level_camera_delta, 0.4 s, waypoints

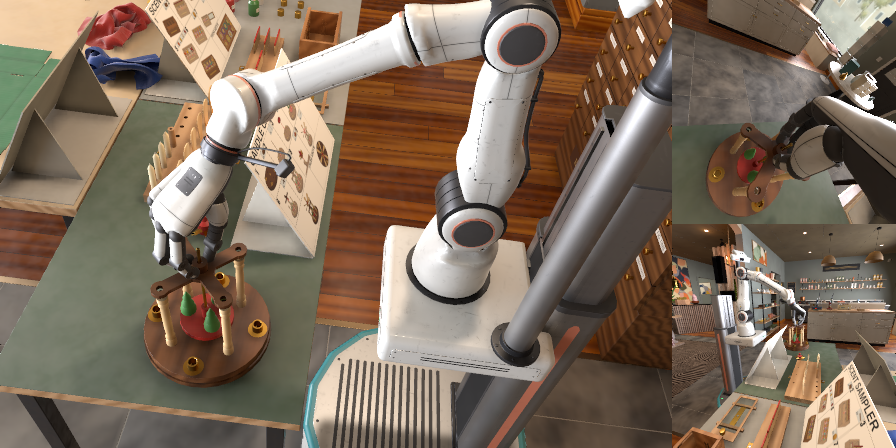R -165 829 657, 4 100 1, -71 3 -70, 15, tips 20 51 177, 31 91 177, 5 83 173, -14 57 93, -31 56 85. Base. Camera 1059, 6 74 67, 100 -9 0

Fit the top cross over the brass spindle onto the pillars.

R500506500500501500485t501509498i499495499m500497499r500500500l500499499 B500500500
